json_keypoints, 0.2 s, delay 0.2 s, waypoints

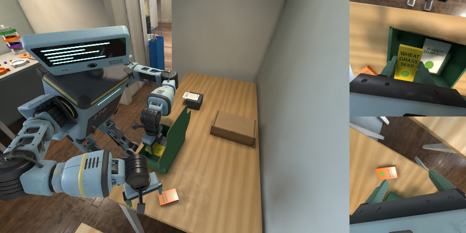R 569 -302 127, 0 1 -100, -66 -75 -1, 107. L 469 -70 110, 0 0 -100, 2 100 0, 54. Base. Camera 778 -484 780, -32 67 -67, 90 43 1
{"right": {"points": [568.4, -303.1, 247.3, 610.7, -254.5, 127.7, 526.4, -349.6, 126.8]}, "left": {"points": [469.3, -69.5, 229.7, 469.4, -32.6, 109.7, 468.1, -106.8, 109.8]}, "base": [0.0, 0.0, 0.000]}

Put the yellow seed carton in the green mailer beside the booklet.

{"right": {"points": [620.4, -260.9, 219.8, 664.5, -213.8, 100.3, 577.2, -306.2, 99.3]}, "left": {"points": [472.3, -66.9, 167.2, 472.4, -31.4, 46.9, 471.7, -104.1, 47.4]}, "base": [0.0, -0.5, 0.000]}
